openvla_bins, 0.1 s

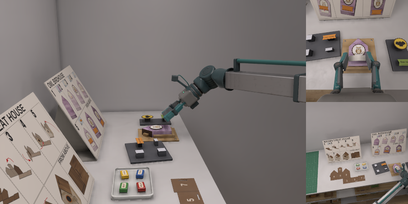R 55 53 1274, -75 66 10, -8 -23 97, 49. Camera 442, 0 -97 -24

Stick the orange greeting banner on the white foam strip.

128 129 129 128 128 128 130
